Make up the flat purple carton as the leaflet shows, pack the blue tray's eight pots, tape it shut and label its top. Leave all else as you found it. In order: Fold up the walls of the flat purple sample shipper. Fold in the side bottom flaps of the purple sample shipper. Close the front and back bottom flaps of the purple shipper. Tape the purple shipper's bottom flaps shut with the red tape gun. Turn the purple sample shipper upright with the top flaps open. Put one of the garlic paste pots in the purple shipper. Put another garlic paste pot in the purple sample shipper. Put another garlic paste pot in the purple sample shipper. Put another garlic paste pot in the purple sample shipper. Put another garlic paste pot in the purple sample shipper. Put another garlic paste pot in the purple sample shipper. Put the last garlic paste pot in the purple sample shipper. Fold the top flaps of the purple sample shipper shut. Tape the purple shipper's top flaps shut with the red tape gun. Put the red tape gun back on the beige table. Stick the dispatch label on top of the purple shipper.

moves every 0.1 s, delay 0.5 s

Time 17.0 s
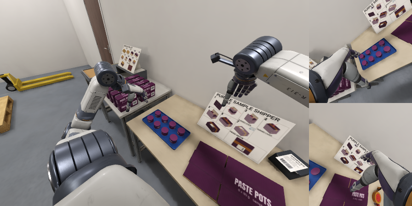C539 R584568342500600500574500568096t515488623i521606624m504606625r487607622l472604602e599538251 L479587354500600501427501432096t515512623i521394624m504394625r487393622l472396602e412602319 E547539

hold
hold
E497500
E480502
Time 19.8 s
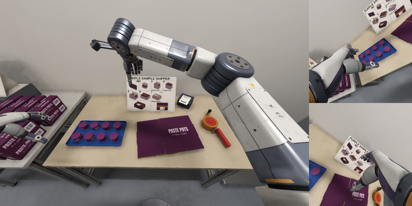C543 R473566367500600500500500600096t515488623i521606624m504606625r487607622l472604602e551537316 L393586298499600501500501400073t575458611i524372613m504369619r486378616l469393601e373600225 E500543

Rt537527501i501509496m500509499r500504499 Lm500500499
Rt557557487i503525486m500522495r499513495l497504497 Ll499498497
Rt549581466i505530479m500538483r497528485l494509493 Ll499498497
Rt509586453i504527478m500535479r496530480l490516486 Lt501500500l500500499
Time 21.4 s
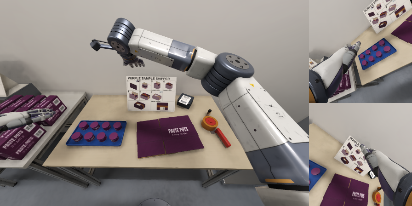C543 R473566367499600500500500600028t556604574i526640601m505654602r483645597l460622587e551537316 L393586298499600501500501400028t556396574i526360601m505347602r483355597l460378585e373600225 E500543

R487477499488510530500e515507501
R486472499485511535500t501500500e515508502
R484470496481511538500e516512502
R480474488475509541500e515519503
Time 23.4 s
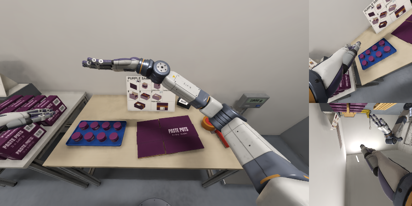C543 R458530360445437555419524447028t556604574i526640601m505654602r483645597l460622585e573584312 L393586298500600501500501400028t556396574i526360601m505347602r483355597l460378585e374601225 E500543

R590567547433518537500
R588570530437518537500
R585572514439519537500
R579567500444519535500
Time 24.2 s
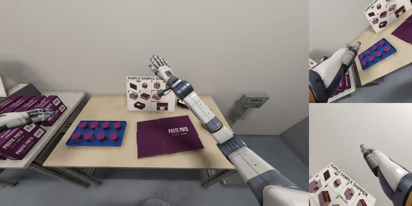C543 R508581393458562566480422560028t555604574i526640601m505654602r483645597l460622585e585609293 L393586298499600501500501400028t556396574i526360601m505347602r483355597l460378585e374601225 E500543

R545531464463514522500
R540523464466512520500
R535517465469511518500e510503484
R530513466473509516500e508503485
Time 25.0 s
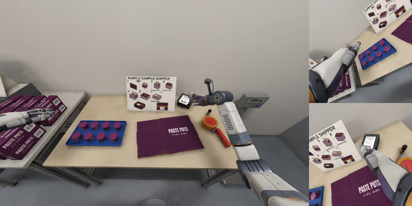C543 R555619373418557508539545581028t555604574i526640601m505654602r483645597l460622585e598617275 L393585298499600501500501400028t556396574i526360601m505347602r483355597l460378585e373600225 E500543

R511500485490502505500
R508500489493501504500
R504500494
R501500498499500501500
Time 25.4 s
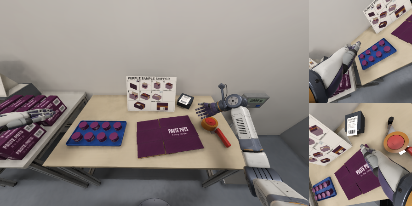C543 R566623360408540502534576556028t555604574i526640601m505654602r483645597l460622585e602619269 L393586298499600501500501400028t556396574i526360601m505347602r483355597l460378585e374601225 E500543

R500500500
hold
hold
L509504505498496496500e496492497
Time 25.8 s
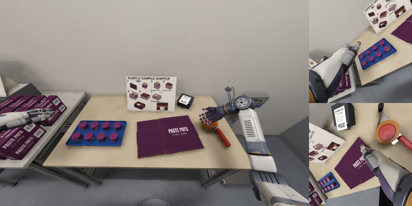C543 R571623353405532500529586542028t555604574i526640601m505654602r483645597l460622585e604619266 L393586298499600501500501400028t556396574i526360601m505347602r483355597l460378585e373600225 E500543

L520509510496491492500e493488500
L530514516494487487500e491485506
L537517521493484484500
L545520525491480480500
L550523527490478478500
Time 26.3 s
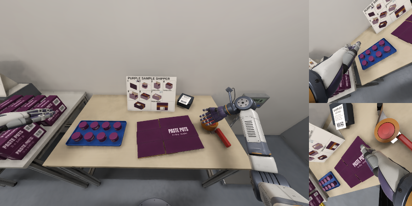C543 R571623353405531500528586542028t555604574i526640601m505654602r483645597l460622585e604619266 L393586298499600501500501400028t556396574i526360601m505347602r483355597l460378585e373600225 E500543

L551524527490477477500
L549524525491478478500
L547523524491478479500e497490529
L545522523492479479500e511519534
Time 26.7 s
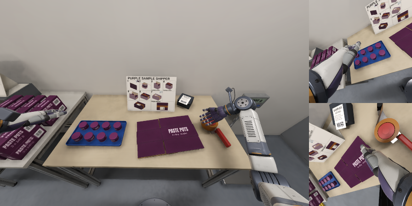C543 R571623353405532500529586542028t555604574i526640601m505654602r483645597l460622585e604619266 L405591303516599494516491402028t556396574i526360601m505347602r483355597l460378585e370594227 E500543

L547522524492479479500e523544536
L551525525491478478500
L555527526489476477500
L557528526489476476500
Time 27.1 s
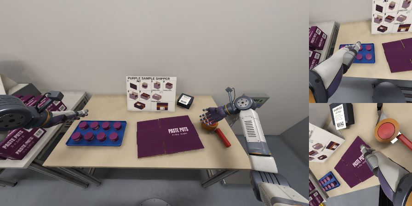C543 R571623353405532500529586542028t555604574i526640601m505654602r483645597l460622585e604619266 L426600314547588490538470413028t556396574i526359601m505347602r483355597l460378585e364582236 E500543

L555527524490477477500
L548524521491479480500
L542521518492482483500
L533517514494486486500
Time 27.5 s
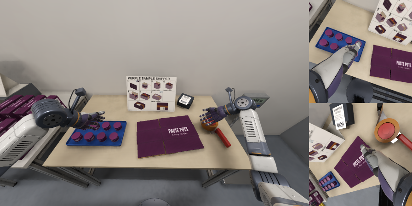C543 R571623353405532500529586542028t555604574i526641601m505654602r483645597l460622585e604619265 L446609323572569498549447431028t556396574i526359601m505347602r483355597l460378585e372596250 E500543

L524512510496489490500
L512506505498494495500
hold
hold
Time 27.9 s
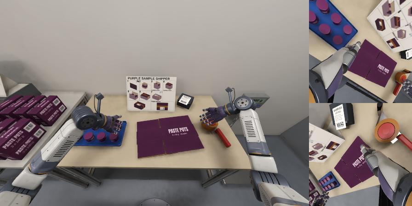C543 R571623353405532500529586542028t555604574i526641601m505654602r483645597l460622585e604619265 L469618334589544515546423456028t556396574i526359601m505347602r483355597l460378585e390615258 E500543

hold
hold
R500511500 L499511500
R500523500 L498523501500501499500
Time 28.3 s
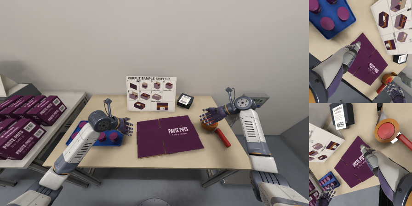C543 R571623353405532500529586542028t555604574i526641601m505654602r483645597l460622585e604619265 L479623339591532527539414468028t556396574i526359601m505347602r483355597l460378585e401623259 E500543

R499535500 L498534501500501498500
R499538501499501500500 L497536501500501497500
R498539500 L498537500500501497500
R498537499 L498536500501501497500
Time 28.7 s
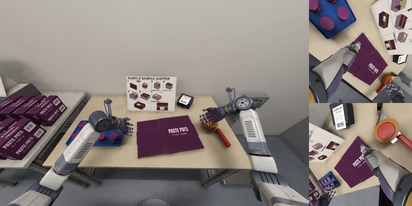C543 R571623353405532500529586542028t555604574i526641601m505654602r483645597l460622585e604619265 L479623339591531527539414468028t556396574i526359600m505347602r483355597l460378585e401623259 E500543

R497530499 L499530499i500497496
R497524499 L500523499500500498500
R496513500 L507512501500500499500
R494505499 L515505502
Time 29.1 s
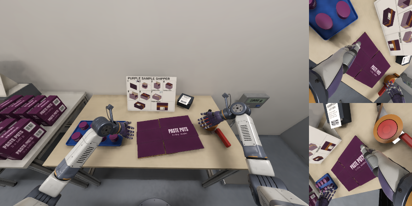C543 R571635353405531500528587541028t555604574i526641600m505654602r483645597l460622585e602622263 L479634339592529526537413468028t556396574i526359600m505347602r483355597l460378585e401625252 E500543

R493502500500500500500 L520504503
R494502501i500503496m498500500 L519504503m498499500r497500500
R496502501m498500500 L513504502m497500501
R496501500 L509504501m496501502r497501501
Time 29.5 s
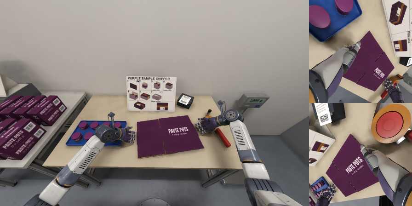C543 R570647353405531500529587541028t555604574i526641600m505654602r483645597l460622585e599624260 L478646339594526525533412467028t556396574i526359600m505347602r483355597l460378585e402627247 E500543

R497498501 L508504501m496503504r497503503
R497494501m498498502r500498502 L510504501m495503504
R497490501m498496504r500497503 L512504501
R496488500r500497504 L515504501m495505506r498504505
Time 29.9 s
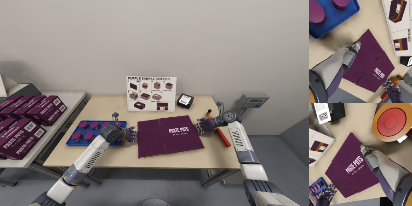C543 R568648353405533501530586541029t555604574i526641600m505654601r483645597l460622585e599625260 L483647341593528525535413466030t556396574i526359600m507345599r484354596l460378585e406629250 E500543

R491489500 L520505502r498505505
R486490500m500496505 L526505502m495507509r498506506
R481491499 L530505502r499509510
R479492499m500493509 L533505502m495510513r499511514
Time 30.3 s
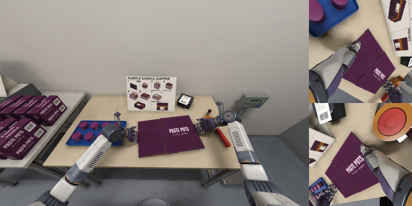C543 R567647353406533501530586541030t555604574i526641600m504657598r482647595l460622585e599625260 L485647341592530526537414466031t556396574i526359600m506343597r482352594l460378585e408630251 E500543

R482495499m500489514r501491512 L529504501m495512516r498513517e512505502
R486497499m501487518r501489515 Lm495514519r498516520
R488497499m501485520r501487518 L521503499m495517522
R491495500m500484521r501485519 Lm495519524r498520525
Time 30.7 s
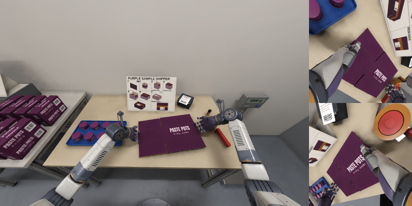C543 R566643353406535501532585541031t555604574i526641600m503659594r481650591l460622585e599625261 L488647342591532527540415467033t556396574i526359600m505339591r482349588l460378585e411631253 E500543

R499490501m500482522r501484520 L515504498m495520525r498520525
R507486502m500481523r501483521 L509504497m495523526r498521525
R511483503m500481522r500482520 L506504497m495523525r498521524
R511483502m499482519r500483517 L505503497m496522522r498519519
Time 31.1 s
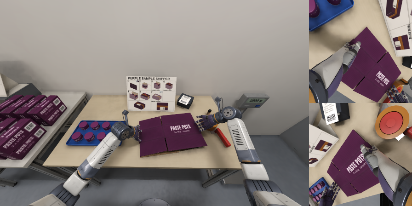C543 R564640352408538502535584542033t555604574i526641600m504664587r482654584l460622585e599625261 L493647343589536528544416468034t556396574i526359600m505336586r482345582l460378585e415631256 E500543

R505488501m499482518r500483516 L507502497m496521519r499518516
Rm499485514 Lm496521517r500516513
R494501499r500490509 Li501497496
Rm498487511r500491508 Lm497517513r501512510
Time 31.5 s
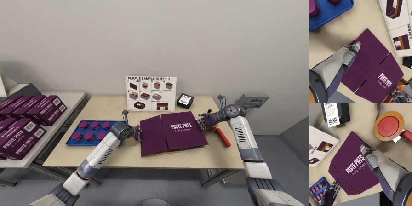C543 R568636353408538502535584542031t555604574i526641600m505658595r483649592l460622585e601623262 L492647343589536527543416467032t556396574i526359600m504341594r482350591l460378585e414631256 E500543

Rm498488510r499491507 Lr501509507
Rm498489509r499491507 Lm498514511r501507506
R486497499498501504500m497490508r499493506 L514500499m498513510r501506505
R478488499499503502500m497492507 L516500500m498512510r501505504
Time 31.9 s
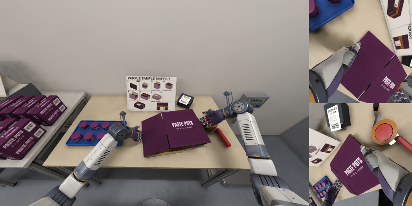C543 R572630353407536502534584542026t555604574i526641600m506649607r483639604l460622585e604620263 L491648342591532526540414467026t556396574i526359600m504351606r481361603l460378585e412631254 E500543

R472482498499503500500m497493506r499495504 L519500500m497511509r501504503
R471481497499501498500i501503496m497494506r499496504 L522501501m497511510r501506505
R470484497499499496500m497494505r498496503 L524501502500503491500m497511510r501505505
R470487497500498495500m497494505r498497503 L525501502500503490500m497511510r501505505
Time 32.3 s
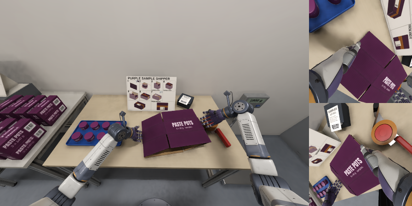C543 R573630353407537502534584542025t555604574i526641600m506647609r483637605l460622585e604620263 L490648342591532526539414467026t556396574i527359600m504352607r481362605l460378585e412631253 E500543

R468489497500498494500m497494506r498496503 L525501501500504488500m497510510r501504504
R466491497500498494500m497496504r498498502e499493513 L524501500500505486500r501504504
R464496497499499495500e498493514 L522501500500505484500m496511511r500504504
R463501496499499496500m496494505e497494513 L520501500500506483500
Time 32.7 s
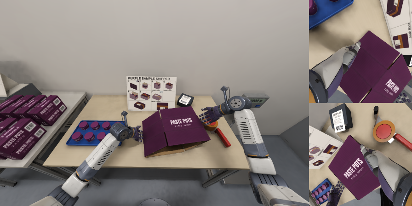C543 R565622353411546508544580541027t555604574i526641600m505650606r483641601l460622585e604620266 L494647343591532527540414467028t556396574i527359600m504349604r482359601l460378585e414632255 E500543

R462505496498498499500m496493507e495496512 L518502500501506482500r499505506
R462507496r497493507e491501509 L516502500501507480500m494513514
R465510497495498511500m495492509r496492509e486510502 L512503500500508478500
R472508498495499517500i499502497m498494506l499499501 L502502500500508479500m495511510r500502502
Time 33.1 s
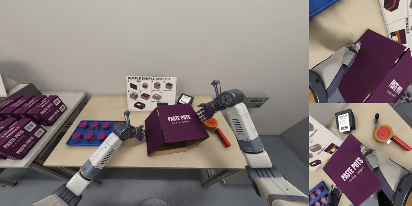C543 R556616352420560509557570544029t555604574i527641600m505654602r483645597l460622585e604617271 L498647343593527524534413465029t556396574i527359600m506345600r483356598l460378585e417632256 E500543

R480505498496500521500i498502497m500497503r499497503l499500500 L495501500501507481500m497509507r500499499
R487501497497500523500i499500499m501499501r500499501 L490499498502506484500m499506504r499497497
R493502497497500524500i500500499l500501500 L488498498502504487500m500504503r498496495
R496504499496500523500m502501499r501500500 L489499499502503490500m500502501r498496495
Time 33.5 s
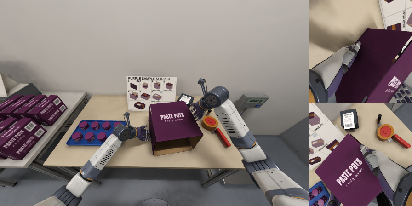C543 R542615350425566510562564545027t555604574i528641600m502651604r482643599l461623585e603613278 L502645343598512519518410462028t556396574i527359600m505349605r483359602l460378585e417633255 E500543

R498504500497500517500i501504495m502502499r501501499 L493499500501502493500m501500500r499496496
Rm502503498r501502499 L497499500t499499500m501498499r499495494
Rr501502498 L499500499500501499500m502498498r499495494
Rm501502497 Lt500500501m503496497r499494492
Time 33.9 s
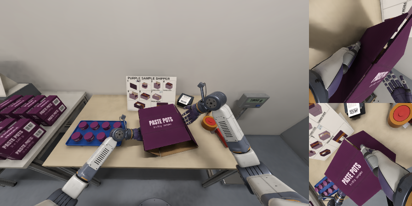C543 R534616349410544506542581541025t555604574i526640602m502648607r480640602l460623585e598619273 L499645341599490509495409460023t556396574i527359600m500357612r483360603l460378585e414632252 E500543

Rm501502497r500501499 Lm503497497
Rr500502497 Lt501501501m503492492
R500501501500500501500i500503496m500501499r500502496
R502502501499500506500r500501497 L488496499500500501500e488495499
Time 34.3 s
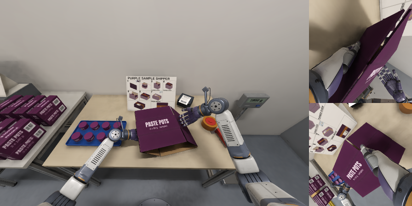C543 R533616348404526505526589538027t555604574i526640601m504651605r482644599l460623585e595623267 L497644341598482507487410459023t555396574i527359600m500356611r483357600l460378585e413632250 E500543

R506503501498500512500r500502496 L472490496500500502500
R505507501498500514500r500502496 L458479494500498506500t501501501
R501511500499500514500r499502495 L453469493499496510500r500500501
R497515499499500511500 L451463493498494514500r501503504
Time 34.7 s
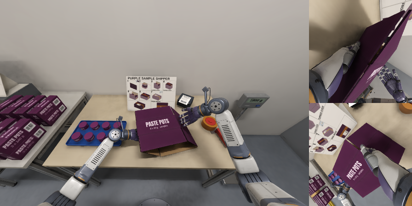C543 R533616348404527505526589538028t555604574i526640601m505653602r483644599l460623585e595623268 L497644341598482507486410459026t555395574i527359600m504349605r483357599l460378585e413632250 E500543

R494518499499500508500r499501495 L452462493498494516500
R493521499r498500497 L453463494498494516500
R493521499499500502500r497501498 L455467495498494515500
R493520499 L463474496498495512500
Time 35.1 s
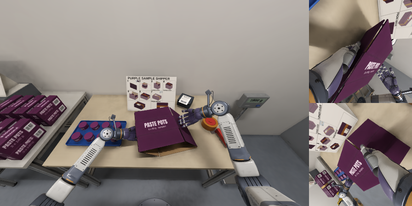C543 R534617349401512505513592536028t555604574i526640601m504653602r483643600l460623585e594625264 L485639339599488509492409460029t556396575i527359600m504347602r481352593l460378585e405629248 E500543

R494518499 L474482498499497509500
R496513499r499501500 L486491499499498505500
Rm498501499
L499500500500500500500
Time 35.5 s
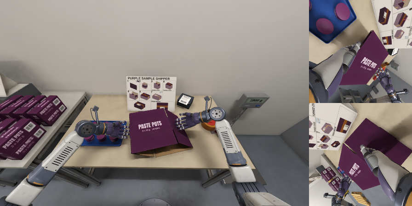C543 R532624348400503505504593536028t555604574i526640601m505653602r484643596l460623585e591629260 L465625337598510518516409463029t556396575i527359600m504347602r482355597l460378585e387617245 E500543

Rr498501500
Rr498501500
Rm500499500r498501501
hold
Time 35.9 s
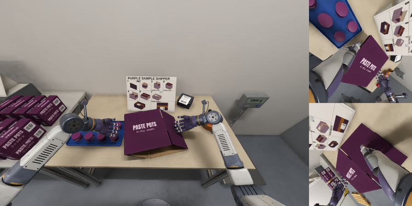C543 R531630348400502505504593535028t555604574i526640601m505653602r482644596l460623585e589630258 L456619336595521523528410466029t556396575i527359600m504347602r482355597l460378585e379607245 E500543

R500501500m501500500
R508495501500497500500r498501499 L507502502500499501500
R519486502501493499500r498502498 L518503504500499503500
R534477503503490499500r500500499 L530505505499499503500
R545473504503488499500r501499501 L538507506499499503500
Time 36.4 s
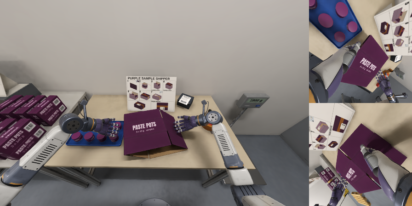C543 R531630348400503505504593535028t555604574i526640601m504653602r483645597l460623585e589630258 L455619336595521522528410465029t556396575i527359600m504347602r482355597l460378585e379607245 E500543

R553476505502490499500 L542511502504499503500
R557484505502495499500r501499500 L543514497511499503500
R553498500509501497500r501499500 L542519488520500503500
R544513491519505495500r501499500 L540522482527500504500
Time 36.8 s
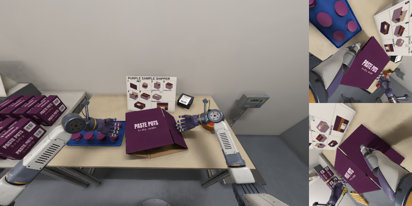C543 R534627348400503500503593536028t555604574i526640601m504654602r481646596l460623585e592629260 L459620336595522523530411466029t556396575i527359600m504347602r482355597l460378585e381609247 E500543

R530527482528508493500r500504494 L534523480530499505500
R519536477535510491500e485528431 L529523482531497506500
R507537477538511494500 L522524485531495506500
R498535480539510498500 L517525487531494507500
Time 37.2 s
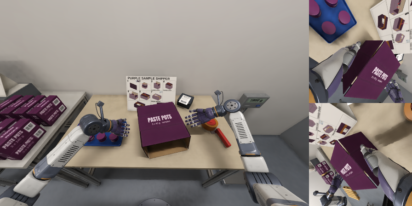C543 R554618349401505488500592539028t555604574i526640601m505653602r482642601l460623585e602620265 L474624337593525526534414461029t556396575i527359600m504347602r482355597l460378585e390617252 E500543

R492530483537509501500 L513523489529493507500
R489528485535508501500 L511522491526493507500
R492520490525507501500 L508517493518495505500
R496510496
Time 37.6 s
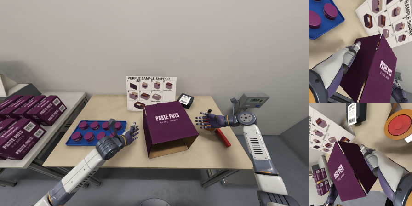C543 R568628345401516501513572568028t555604574i526641601m505654602r483641602l460623585e603626247 L488632332592519535539438432029t556396575i527359600m504347602r483355597l460378585e401628237 E500543

L500503500
hold
hold
hold
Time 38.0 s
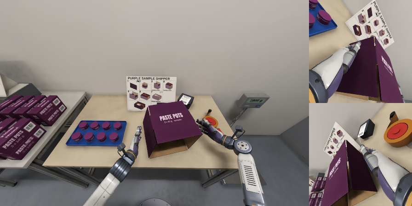C543 R566640338403511521524529593028t555604574i526641601m505653602r483642601l460623585e583636226 L495640328587510549549474417029t556396575i527359600m504347602r482355597l460378585e423635213 E500543

hold
hold
hold
R499500500 L501500500
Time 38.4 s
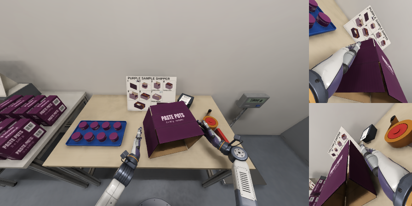C543 R565643337404508526527520594028t555604574i526641601m505653602r483642601l460623585e577637224 L496642327586508551552481416029t556396575i527359600m504347602r482355597l460378585e430635208 E500543

R491500499501499500500e502499497 L508500500500499500500
R481500498e505498493 L515500500500497500500
R475500498500498499500 L520500500500496500500
R474500498 L520500500500496501500
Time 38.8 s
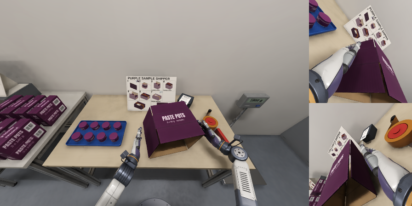C543 R565642337404508525527520594028t555604574i526641601m505653602r483642601l460623585e577637224 L496642327586508551552481417029t556396575i527359600m504347602r482355597l460378585e430635208 E500543

R474500498500499500500e498499495 L520500500500496501500
R475500498500499500500e504497494 L519501501500496500500e533497495
R476500498500498500500t502499500e503498496 L519501500500496500500e529497496
R480500499e497501498 L516500500l499500500e524497497
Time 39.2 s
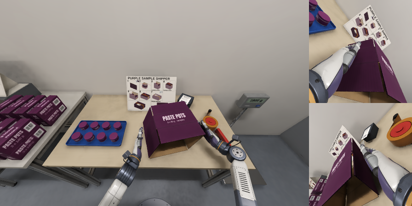C543 R562642337403508525526519595028t555604574i526641600m505653602r483642601l460623585e578637222 L499642327585508553553481417029t556396575i527359600m504347602r482355597l460378585e435635207 E500543

R487501499t503499500 L511500500499499500500e516498498
R492499499499499500500t503499501i500501498 L506497501498500499500i500500499r499502503l500501501e501501503
R493486501493499499500i500501498r499502497 L503484503493501497500i499504504m500503503e472509519
R491469503487499497500t499500501r499502497e520496509 L500469507487503496500t500500499i500502501m500503504r499503504l500501502e454515537
